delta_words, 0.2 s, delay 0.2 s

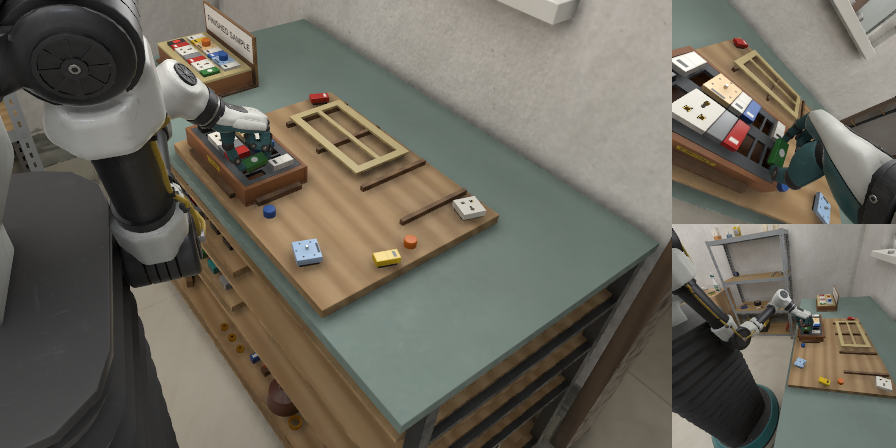R -129 640 883, 19 98 -3, 82 -14 56, 25, tips 15 19 124, 15 73 125, 6 45 63, -10 43 56, -22 42 51. Base. Camera 743, 3 67 74, 100 -4 0

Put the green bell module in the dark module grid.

R left 1 down 13 near 1 tipaway 0 close 15t502521495i503479495m500499500r500500500l500500500 B500500500
